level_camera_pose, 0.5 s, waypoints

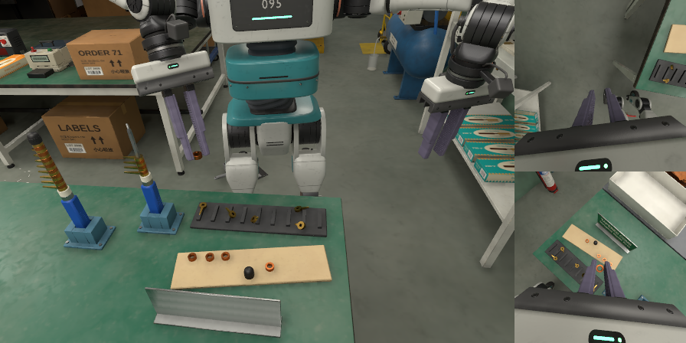R -133 333 496, 18 91 -36, -89 0 -45, 19. L 351 413 574, -3 99 10, -98 0 -22, 26. Base. Camera 590, -4 62 79, 100 6 0
R467583374518591464411500455019 L588603394497599510402500478026 B500500500

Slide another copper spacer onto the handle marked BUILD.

R431570390508592461402500480017
